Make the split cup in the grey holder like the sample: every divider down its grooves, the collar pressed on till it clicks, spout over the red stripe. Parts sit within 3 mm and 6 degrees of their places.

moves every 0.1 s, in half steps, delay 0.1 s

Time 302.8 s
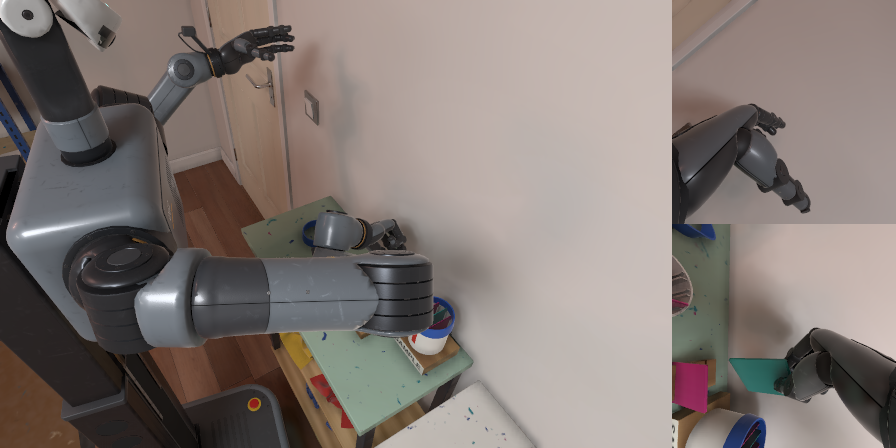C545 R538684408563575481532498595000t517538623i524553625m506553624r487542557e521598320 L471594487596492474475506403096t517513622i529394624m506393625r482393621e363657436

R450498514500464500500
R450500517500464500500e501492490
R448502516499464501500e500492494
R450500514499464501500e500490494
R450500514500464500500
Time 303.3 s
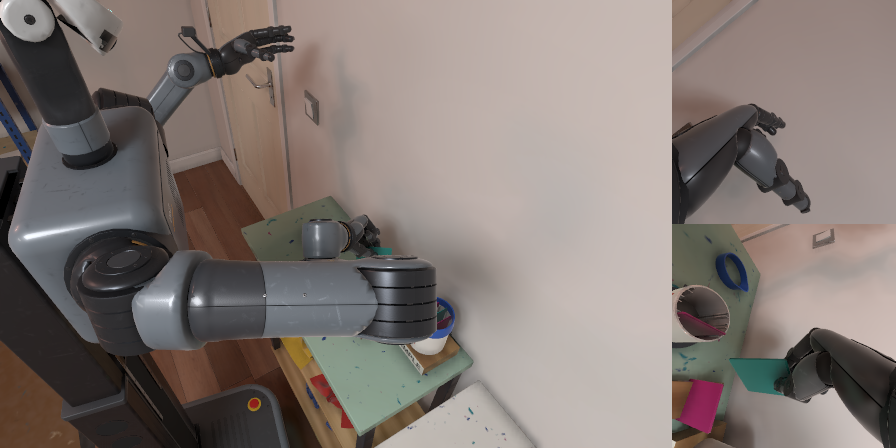C545 R525684412566575502499498600000t517538623i524553625m506553624r487542557e521596317 L471594487596491474475506403096t517513622i529394624m506393625r482393621e363657437

R450502514500464500500
R448500516500464500500
R450500514500464500500
R450500517499462501500
R453500517500464503500e500496503
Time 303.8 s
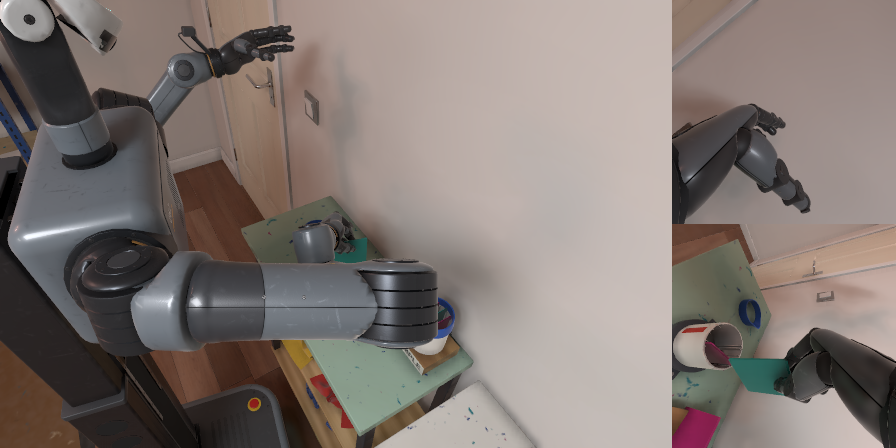C545 R511684417562575524465498594000t517538623i524553625m506553624r487542557e521596315 L471594487596491474475506403096t517513622i529394624m506393625r482393621e363657437

R455500514501466501500e499500504
R460504512500470500500e501512499
R474514509500480500500e500522500
R489524503499490501500
R497518500
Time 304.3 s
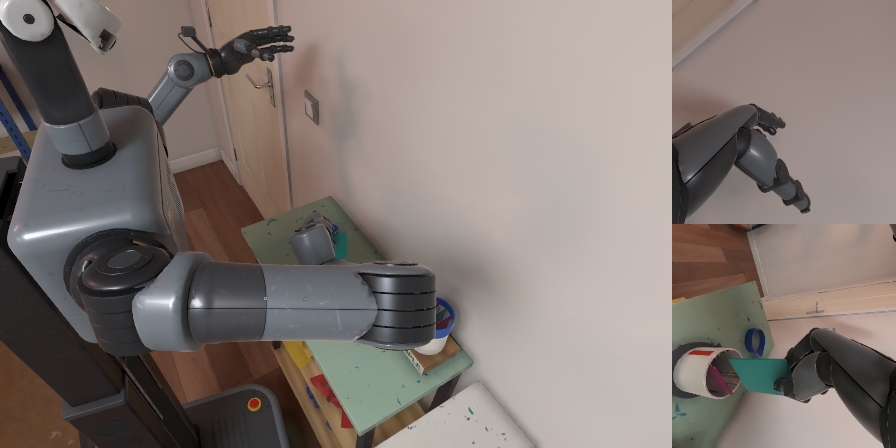C545 R501686421553575539443498582000t517538623i524553625m506553624r487542557e521598316 L471594487596491474475506403096t517513622i529394623m506393625r482393621e363657437

hold
hold
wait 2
R501508499504502504500
R503516497506504508500
R503520494
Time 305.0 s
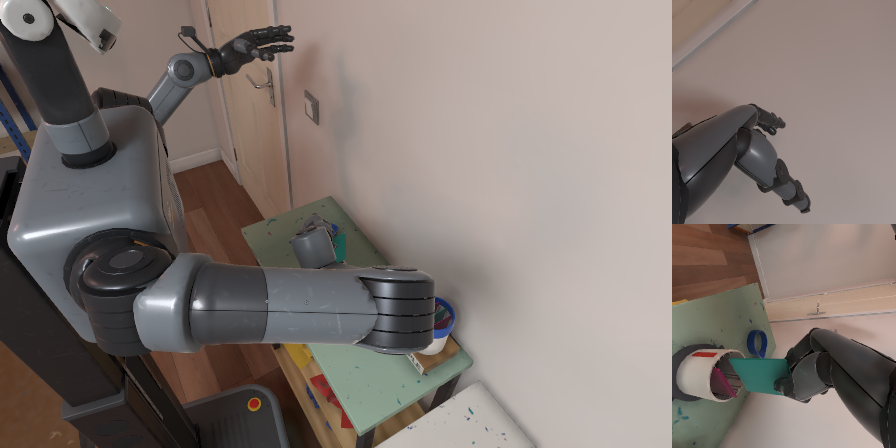C545 R500688421552576540443497582000t517538623i524553625m506553624r487542557e521602315 L471594487596491474475506403096t517513622i529394624m506393625r482393621e363657437

R501518499501502501500
R502514504
R502514507
R502514504
R499514499
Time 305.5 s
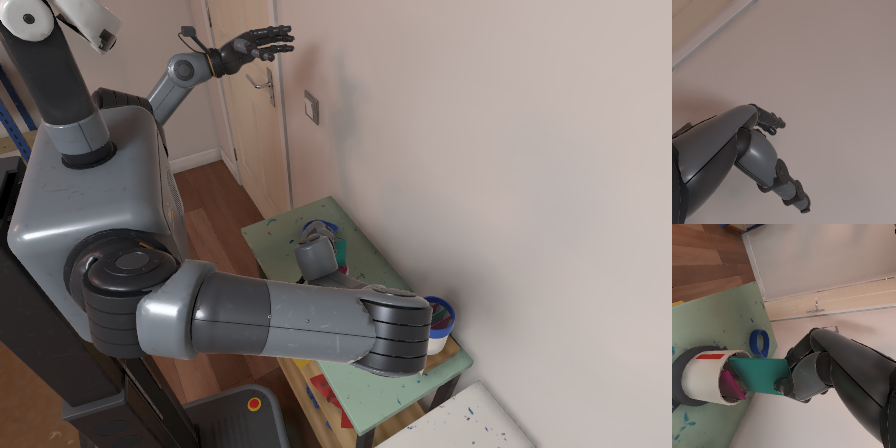C545 R501693422551576540444494583000t517538623i524553625m506553624r487542557e520608313 L471594487596491474475506403096t517513622i529394624m506393625r482393621e363657437

R498510496
hold
R500500500
hold
R500502500
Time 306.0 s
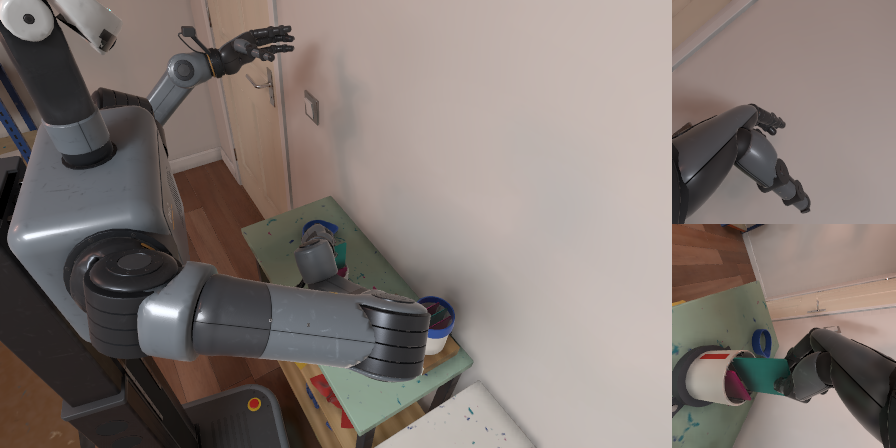C545 R501695421551576540444494583000t517538623i524553625m506553624r487542557e520610313 L471594487596492474475506403096t517513622i529394624m506393625r482393621e363657437

R500516500
R500534500
R499546499e492540500
R501548499t501507497i500495498r500501499e490542499
R501546499t500502499i500498499m500499499r500500499e489542498
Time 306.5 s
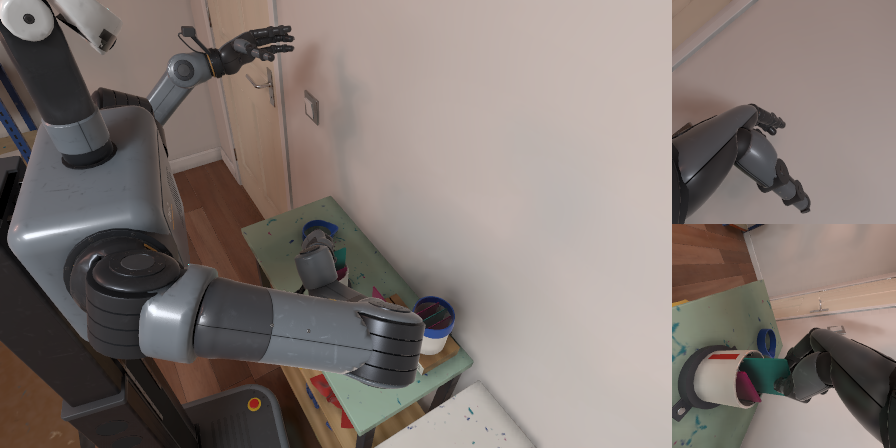C545 R501701421551576540444494583000t517538623i524553625m506553624r487542557e519616313 L471594487596492474475506403096t517513622i529394624m506393625r482393621e363657437

R500540500t500499500i500501500m500501500r500499500
R500524500t500499500i500502500m500502500r500499501
Rt500498500i500502500m500502500
R501502499t500497500i500502500m500503500
R501504499t500494500i501506500m500505500r500500501
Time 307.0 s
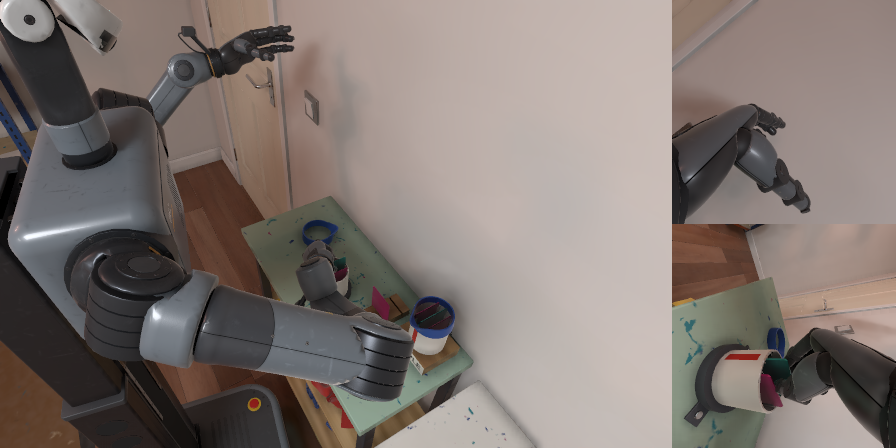C545 R501709422551576540444494583002t517537623i524555625m506555624r487542557e516624313 L471594487596492474475506403096t517513622i529394623m506393625r482393621e363657437

Rt500493501r500499505
Rt501493501r500499505
Rt501494501m500502501r500499506
Rt502495501r500500505
hold
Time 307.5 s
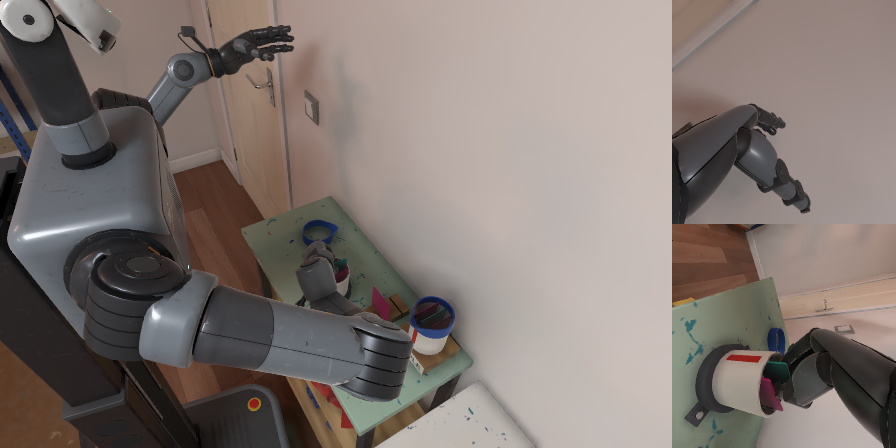C545 R501709422551576540444494583013t516532623i525561625m506560624r487540563e516624313 L471594487596491474475506403096t517513622i529394623m506393625r482393621e363657437

Rr500500502
hold
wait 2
Rt502498500
Rt502499500
hold
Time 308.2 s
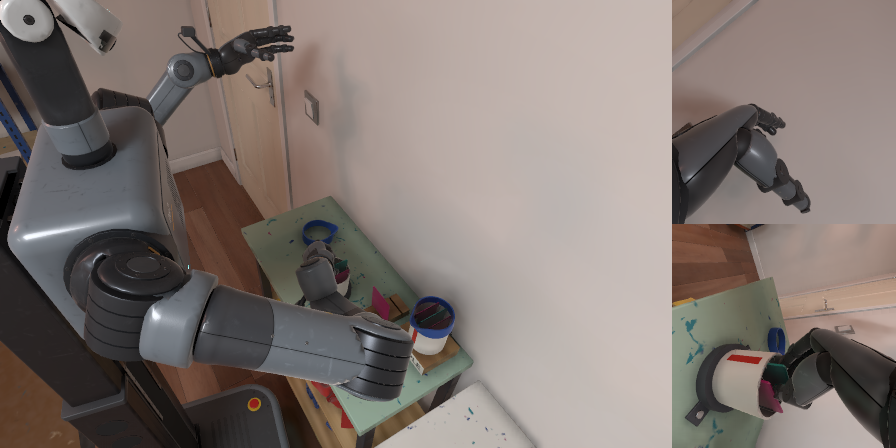C545 R501709422551576540444494583015t517529624i525561625m506561625r487540567e516624313 L471594487596491474475506403096t517513622i529394623m506393625r482393621e363657437

R500500500
R499486499
R499470499t502500501
R500460500
R500464500t500501500
R500478500t498503500
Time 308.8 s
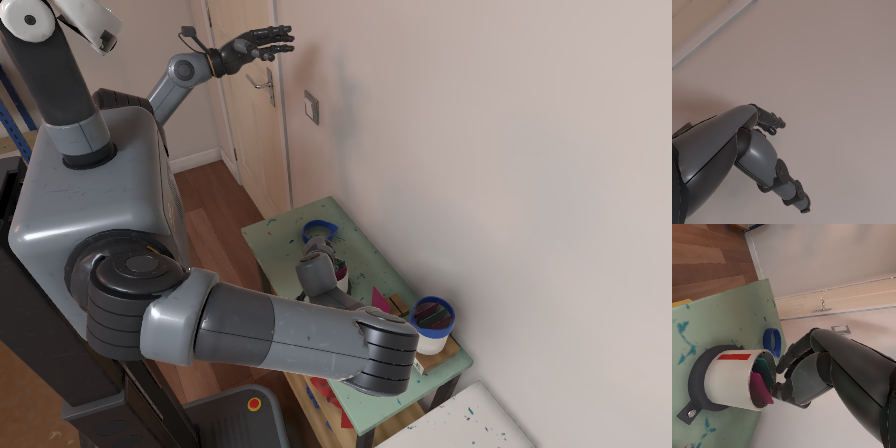C545 R501704421551576540444494583015t519529624i525561625m506561625r487540567e518619313 L471594487596492474475506403096t517513622i529394624m506393625r482393621e363657437

hold
Rt499502500
hold
hold
R504500498500504500500t500499500i500502500m500501500
R507500495500512500500t500497500i500504500m500503500
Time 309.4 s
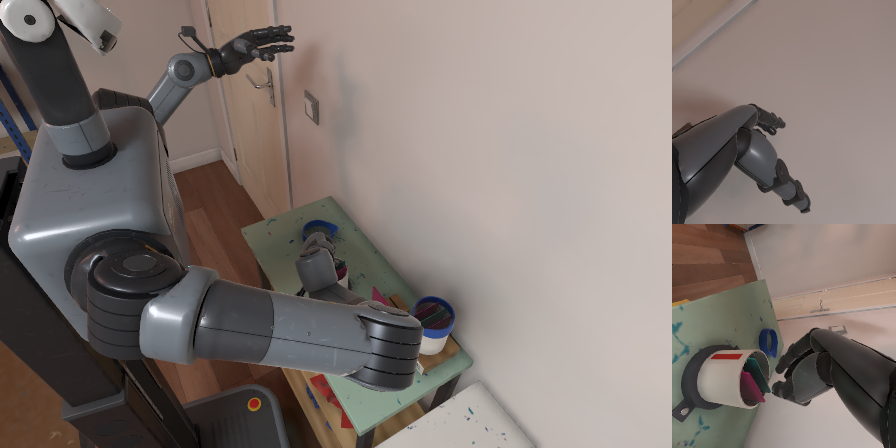C545 R501701421551576540444494583013t517532624i525561625m506561625r487540567e518617313 L471594487596492474475506403096t517513622i529394624m506393625r482393621e363657437

R512502492500522500500
R516502491500528500500e501496511
R521502489500532500500e501496514
R522504487500536500500
R523504486499538499500
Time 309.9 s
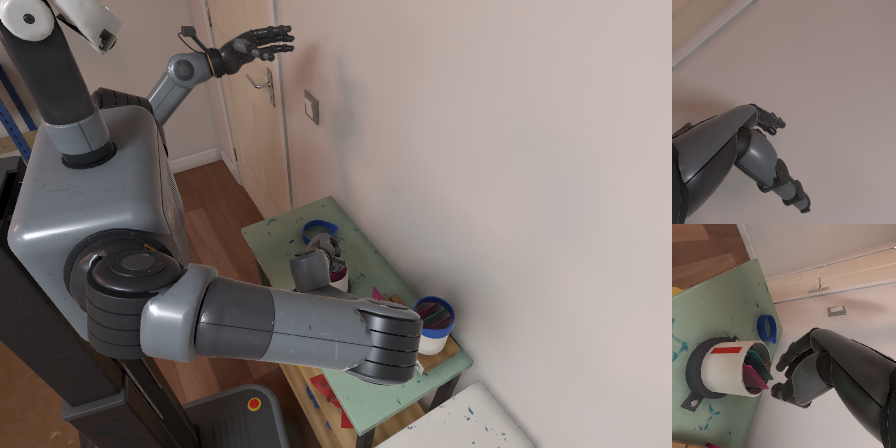C545 R505702419558577529462494592019t517529624i525565625m506564625r487540567e519616315 L471594487596491474475506403096t517513622i529394623m506393625r482393621e363657437

R522502487499536499500
R522502487500536500500
R525504487500536500500e495516512
R525504487499536499500
R525504487499536499500
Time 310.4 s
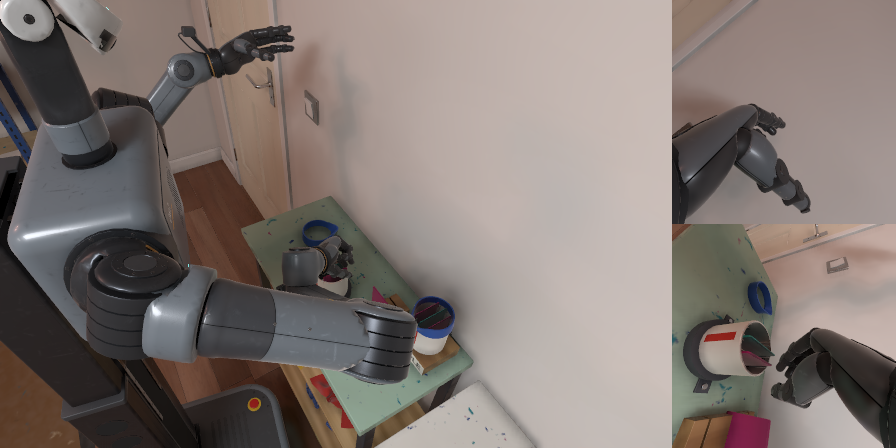C545 R511703414563577507496494600019t517529624i525565625m506564625r487540567e518620317 L471594487596492474475506403096t517513622i529394624m506393625r482393621e363657437

R525504487500536500500
R523502489500536500500
R525502487497536500500e492518517
R525502487499536499500e494514519
R525504487500536500500
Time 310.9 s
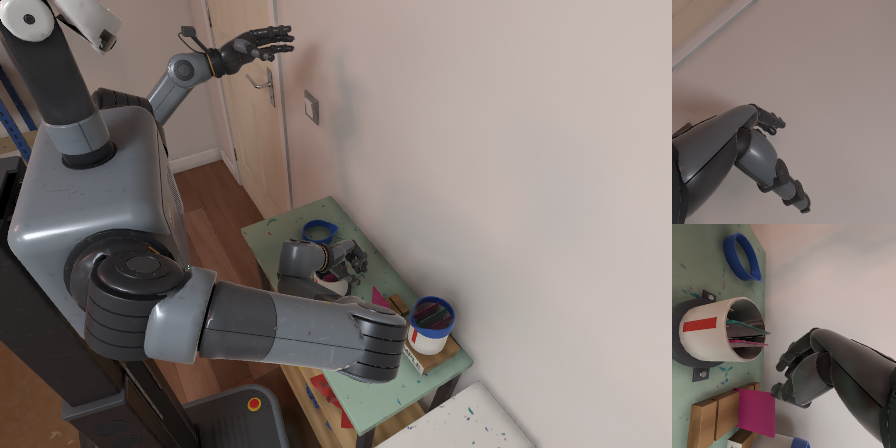C545 R518704410562577484529496595019t517529624i525565625m506564625r487540567e516625320 L471594487596492474475506403096t517513622i529394624m506393625r482393621e363657437

R525504487500536500500
R526502486499536499500
R526502486499536499500
R526504489500536500500
R528504487500536500500e490514520
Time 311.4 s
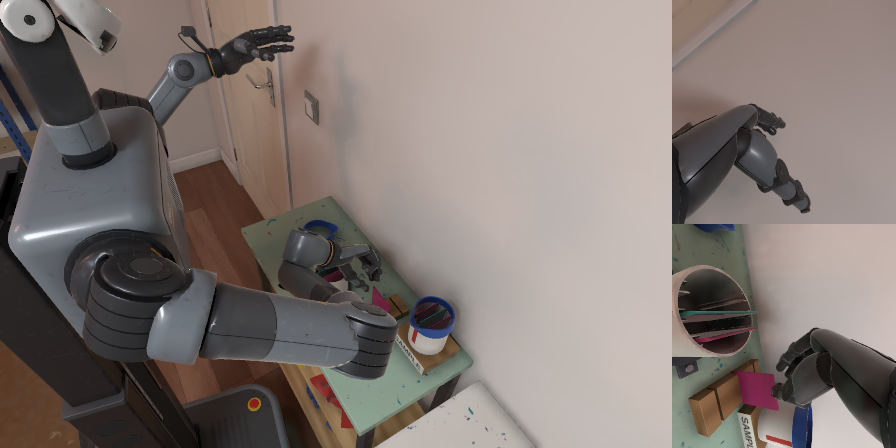C545 R525705406553577464560497580019t517529624i525565625m506564625r487540567e513631324 L471594487596492474475506403096t517513622i529394624m506393625r482393621e363657437

R525502487499534499500
R522500490499528499500
R515502492499520501500
R511502494500514500500
hold
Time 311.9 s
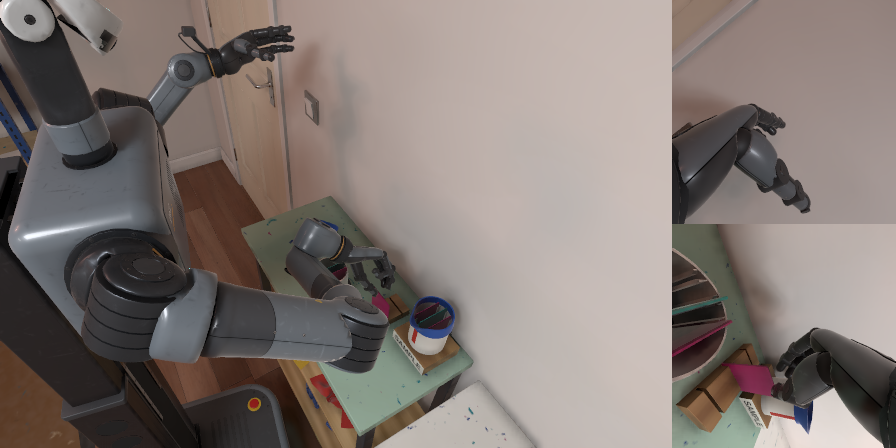C545 R530706402540577450580498560019t517529624i525565625m506564625r487540567e510635328 L471594487596492474475506403096t517513622i529394624m506393625r482393621e363657437

hold
hold
hold
hold
R504514496500502500500
R507530493t500503500i500497500m500497500
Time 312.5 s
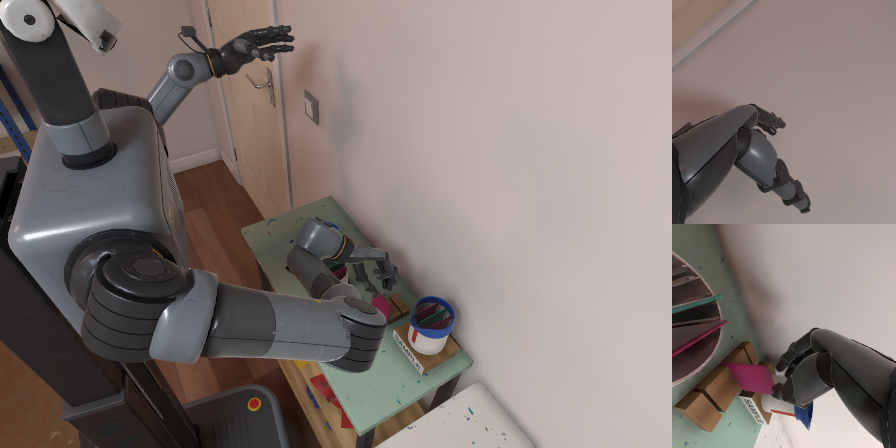C545 R531706402539577449581497558019t517529624i525565625m506564625r487540567e510635328 L471594487596491474475506403096t517513622i529394624m506393625r482393621e363657437

R507538493
R505534494t500505500i500496500m500497500
R503522497500500500500t500507499i499493499m500494499
R500508500t500507500m500494500
R500502500t500506500i499494500m500495500
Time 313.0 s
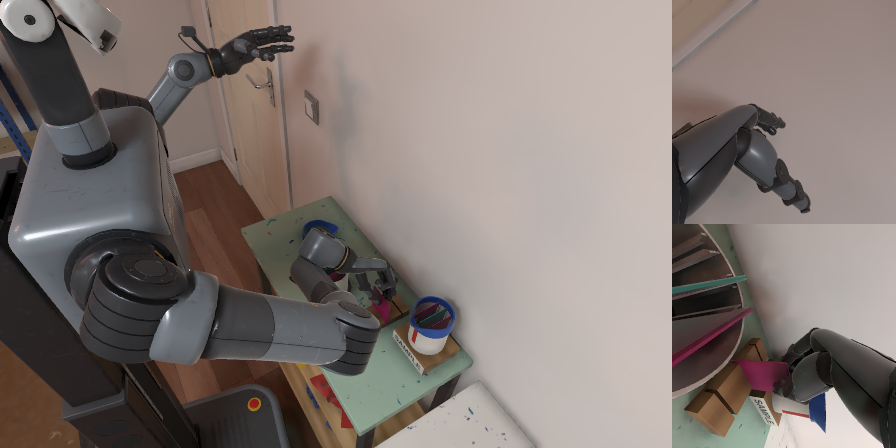C545 R532714400538576448582497557006t517536624i525558625m506558625r487540567e508638328 L471594487596492474475506403096t517513622i529394624m506393625r482393621e363657437

R500502500t500505500i500496500m500495500
Rt500501499i500495500m500495499
Rt500505498i500499499m500498499
Rt501510496i500498498m500498498r500500498
Rt502514496i500497498m500497498r500500497
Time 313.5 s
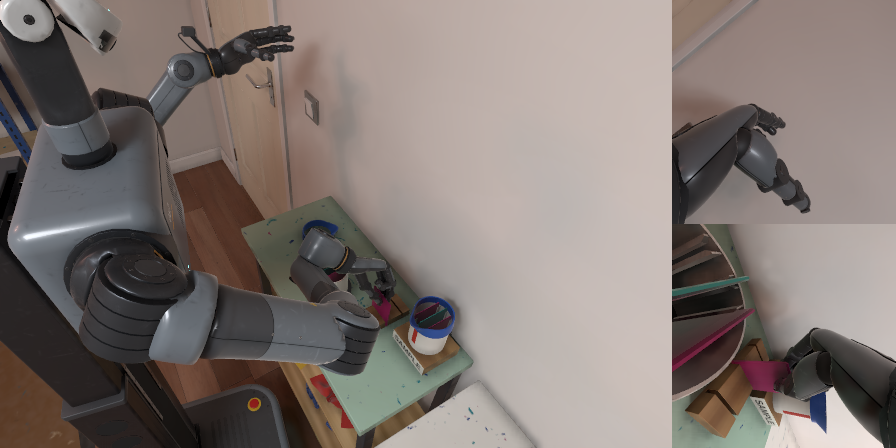C545 R532714400538577448582497557000t516538624i524555625m506554625r487540567e508639329 L471594487596491474475506403096t517513622i529394624m506393625r482393621e363657437

R500496500t502512496
R500480500i500495499m500495498r500500497e508486497
R500462500500498500500i500494498r500500497e514478494
R499454499500492500500t501510497r500500497e517474483
R497454497500482500500e521470476
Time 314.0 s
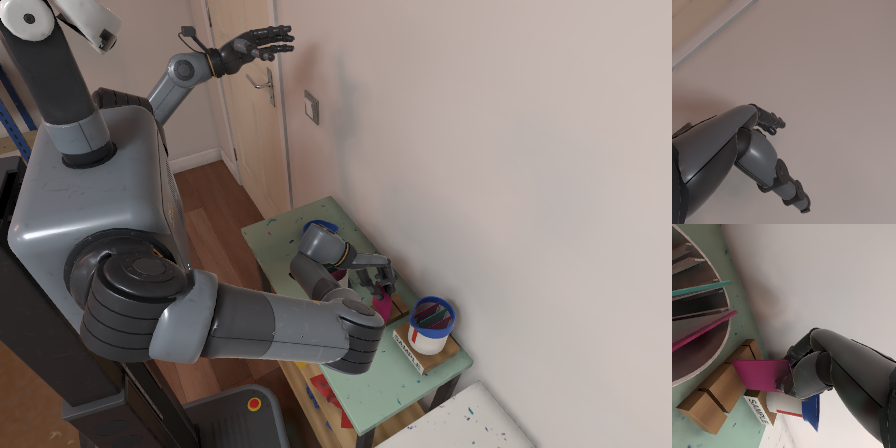C545 R532709400539577449581497558000t517540623i524555625m506555625r487540562e509636328 L471594487596491474475506403096t517513622i529394624m506393625r482393621e363657437

R497450497500472500500r500500497
R497446497500466500500
R497446497500464500500
R496446496499462501500r500501498
R493450499499462501500
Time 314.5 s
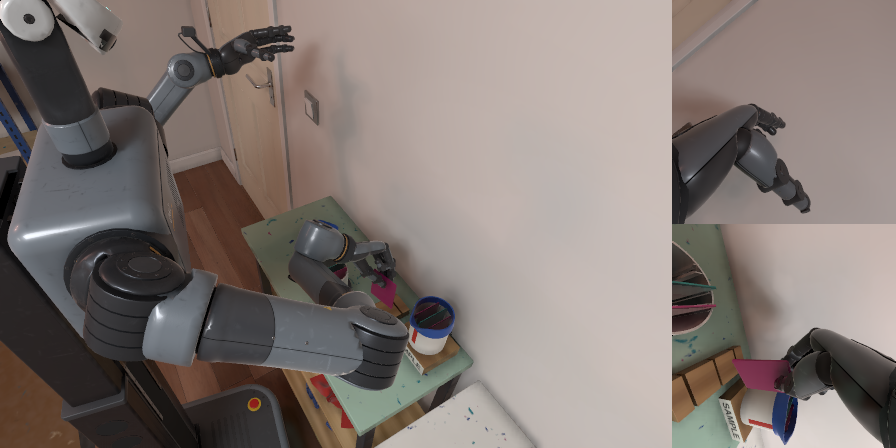C545 R532695400552577463561497579000t517540624i524555625m506555625r487540558e515626318 L471594487596491474475506403096t517513622i529394623m506393625r482393621e363657437

R489456503500462500500e514452464
R479468511500462500500r500502499e510460474
R471480517500464500500e506472481
R464490522500464500500e502484489
R458498527500462500500e503486497
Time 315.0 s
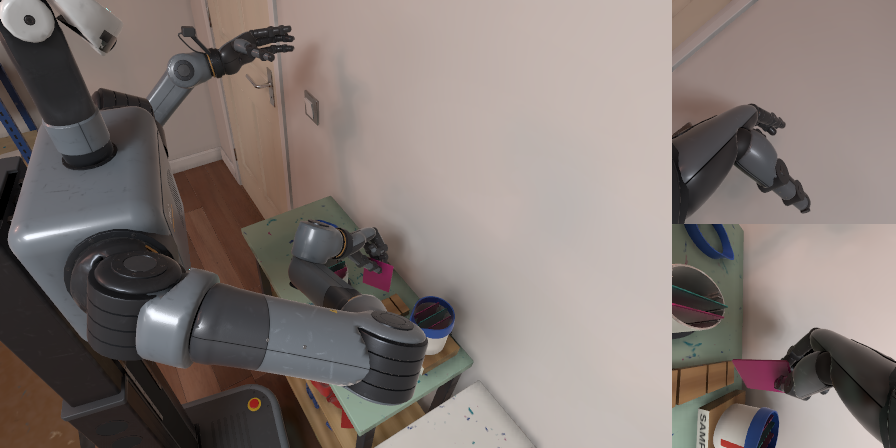C545 R527686404562577483530497595000t517540624i524555625m506555625r486543556e519615309 L471594487596491474475506403096t517513622i529394624m506393625r482393621e363657437

R458500529500462500500
R458500529499462501500
R458500529499462501500
R458500529500462500500
R458500529500462500500
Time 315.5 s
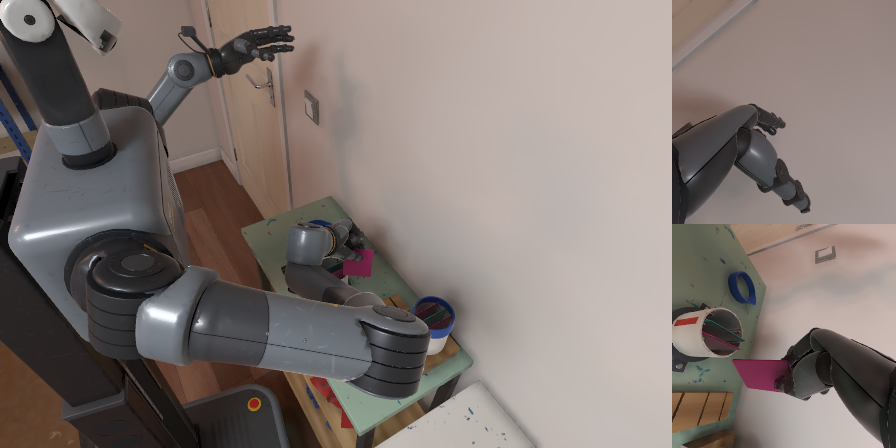C545 R516686412564576505494498600000t517540624i524555625m506555625r486543556e519612309 L471594487596492474475506403096t517513622i529394623m506393625r482393621e363657437

R458500529501462501500e503486508
R458500529501462501500e503484511
R458500529500462500500e502490513
R459502528499462501500
R462502528499464501500
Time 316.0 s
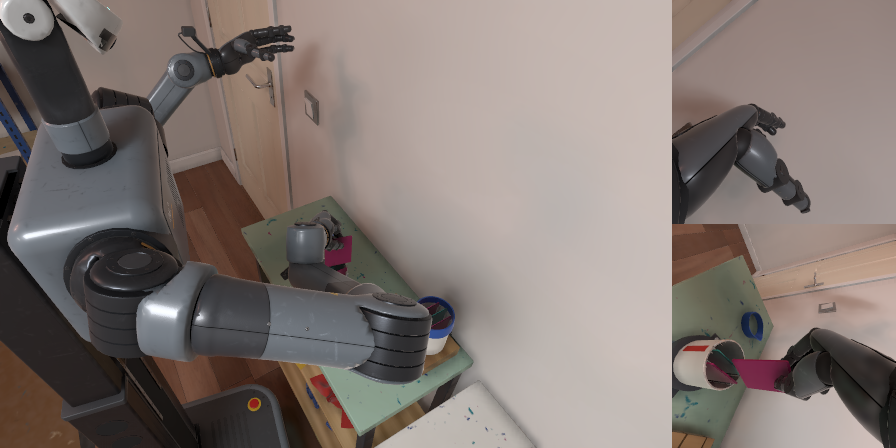C545 R504686421559576528460498592000t517540624i524555625m506555625r486543556e520609312 L471594487596491474475506403096t517513622i529394624m506393625r482393621e363657437

R470504522500472500500
R480508514501482501500
R492508506501490501500
R499502501
hold
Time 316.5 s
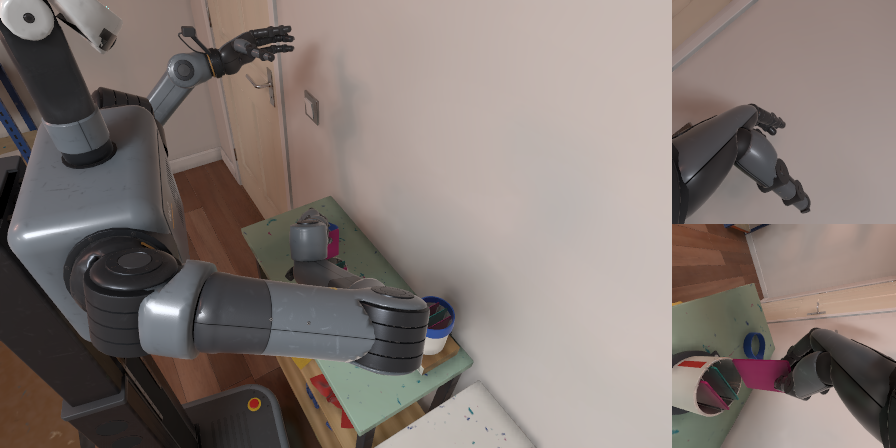C545 R498688426552576538443497582000t517540624i524555625m506555625r486543556e520610315 L471594487596491474475506403096t517513622i529394624m506393625r482393621e363657437

hold
hold
R502508494501496501500
R504516490504492501500
R502520489504492501500
R500520494
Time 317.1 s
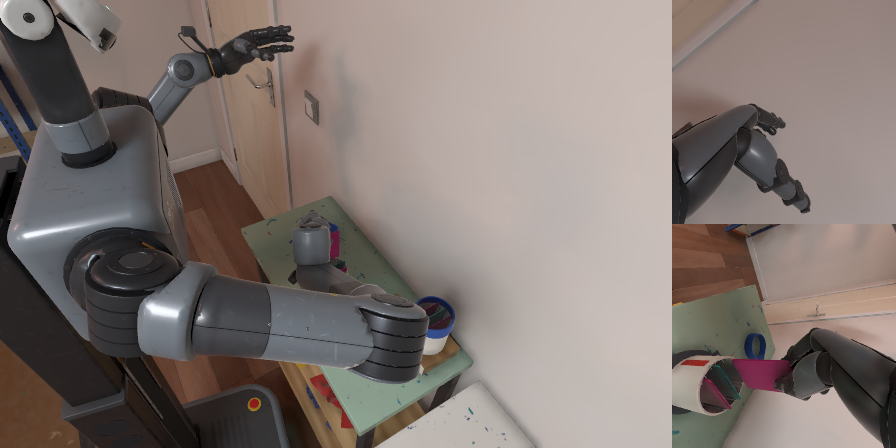C545 R498689425550576541441496581000t517540624i524555625m506555625r486543556e519612312 L471594487596491474475506403096t517513622i529394624m506393625r482393621e363657437

R502516504
R502514510
R500514506
R499514499
R501510496
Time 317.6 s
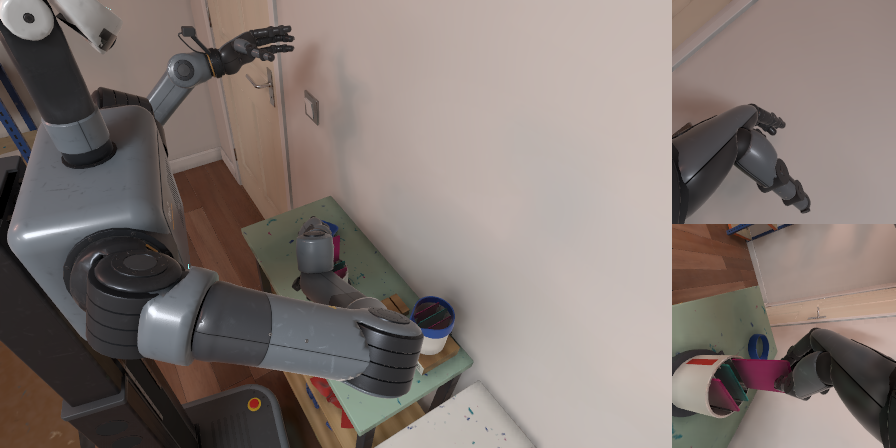C545 R499694426549576543439495579000t517540624i524555624m506555625r486543556e518617311 L471594487596491474475506403096t517513622i529394624m506393625r482393621e363657437

hold
Rt502510497
hold
R499502501
R499516499
